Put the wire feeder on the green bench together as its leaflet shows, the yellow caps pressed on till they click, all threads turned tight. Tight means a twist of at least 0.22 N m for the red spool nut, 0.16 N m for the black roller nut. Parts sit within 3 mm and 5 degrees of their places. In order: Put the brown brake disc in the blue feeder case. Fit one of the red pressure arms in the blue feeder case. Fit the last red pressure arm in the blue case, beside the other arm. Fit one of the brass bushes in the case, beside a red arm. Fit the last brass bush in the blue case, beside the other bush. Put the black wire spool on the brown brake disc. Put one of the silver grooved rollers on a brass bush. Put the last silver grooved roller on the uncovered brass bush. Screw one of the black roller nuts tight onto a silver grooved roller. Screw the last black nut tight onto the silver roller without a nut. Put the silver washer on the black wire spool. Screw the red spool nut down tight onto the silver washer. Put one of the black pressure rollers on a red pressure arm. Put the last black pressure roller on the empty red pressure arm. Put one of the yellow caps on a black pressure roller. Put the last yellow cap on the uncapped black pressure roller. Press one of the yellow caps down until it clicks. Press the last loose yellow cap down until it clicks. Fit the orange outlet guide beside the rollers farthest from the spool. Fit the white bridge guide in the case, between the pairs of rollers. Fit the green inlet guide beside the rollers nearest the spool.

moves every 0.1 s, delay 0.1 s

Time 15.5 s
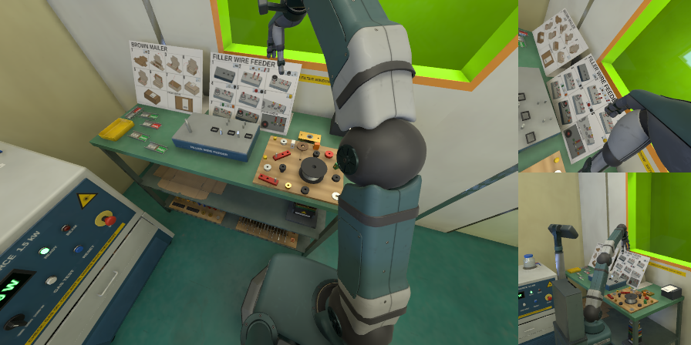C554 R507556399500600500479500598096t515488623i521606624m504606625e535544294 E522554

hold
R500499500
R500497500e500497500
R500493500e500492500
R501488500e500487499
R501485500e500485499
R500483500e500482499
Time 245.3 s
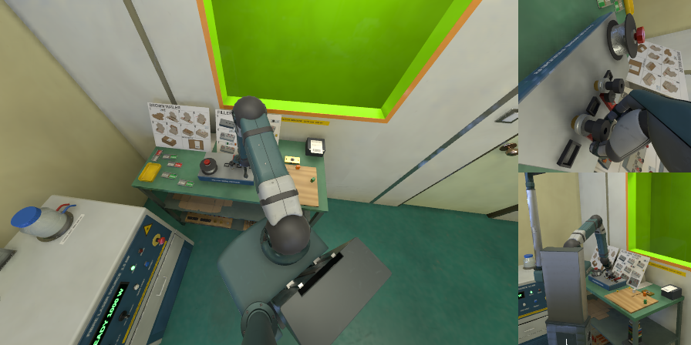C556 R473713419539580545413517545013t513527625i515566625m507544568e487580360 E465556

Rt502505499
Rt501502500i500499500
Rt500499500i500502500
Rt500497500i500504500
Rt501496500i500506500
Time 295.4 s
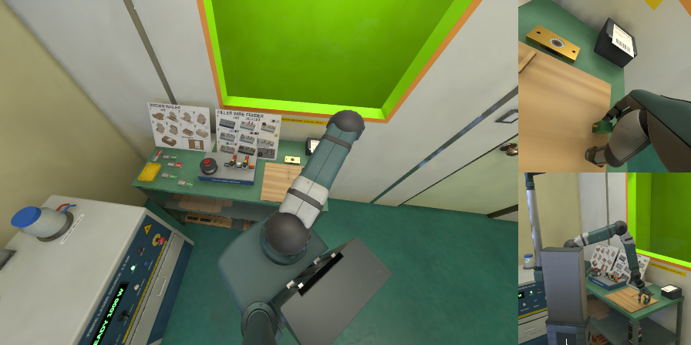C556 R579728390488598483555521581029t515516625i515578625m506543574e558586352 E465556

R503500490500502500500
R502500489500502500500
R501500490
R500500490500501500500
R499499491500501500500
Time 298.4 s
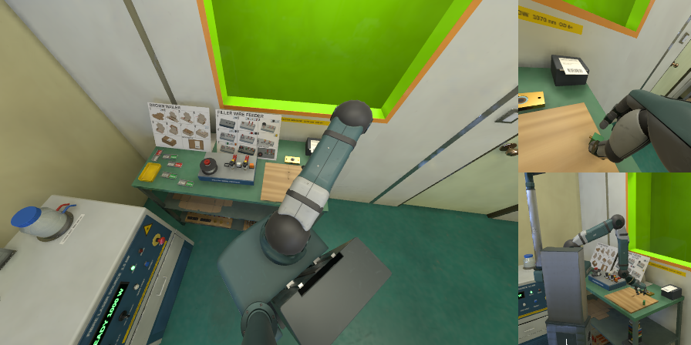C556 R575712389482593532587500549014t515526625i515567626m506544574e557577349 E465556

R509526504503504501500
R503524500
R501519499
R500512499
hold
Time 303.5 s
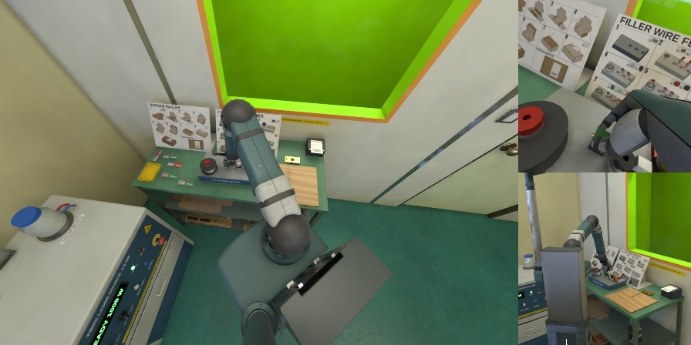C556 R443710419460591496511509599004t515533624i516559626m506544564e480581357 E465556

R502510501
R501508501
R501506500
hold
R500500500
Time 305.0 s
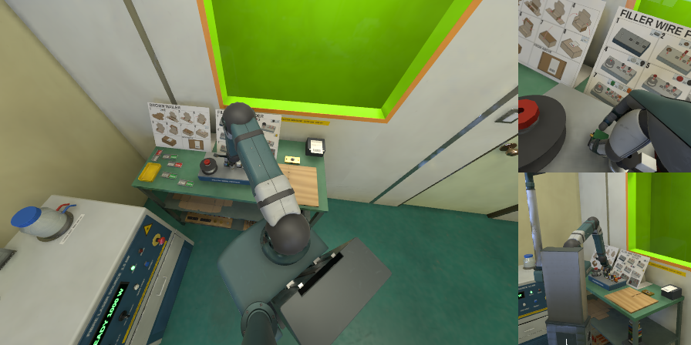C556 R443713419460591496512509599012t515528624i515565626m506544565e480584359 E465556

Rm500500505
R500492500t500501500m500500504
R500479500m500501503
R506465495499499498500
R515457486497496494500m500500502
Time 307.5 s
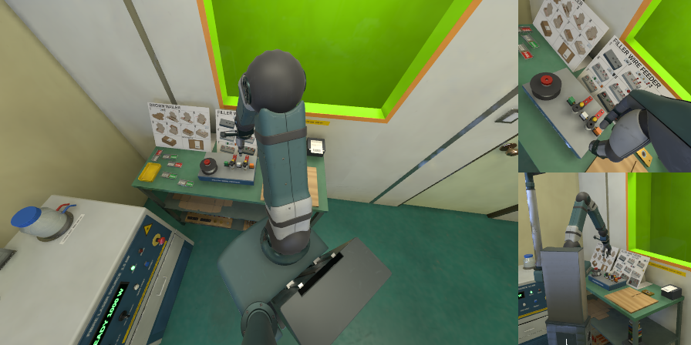C556 R472661395492596473492527596013t515527624i515567625m507544574e500539324 E465556

done
